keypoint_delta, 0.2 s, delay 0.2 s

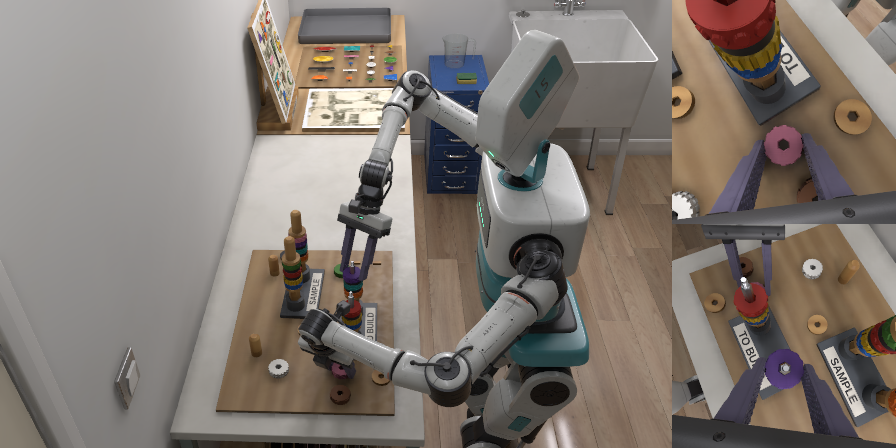R 1 1167 1283, -22 93 -31, -80 1 60, 48. L -38 1308 1087, 17 93 33, 89 0 -46, 48. Base. Camera 1335, -2 62 78, 100 4 0

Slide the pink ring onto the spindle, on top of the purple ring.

R500500500512499492488500510 L500501500491500505509500495 B500500500
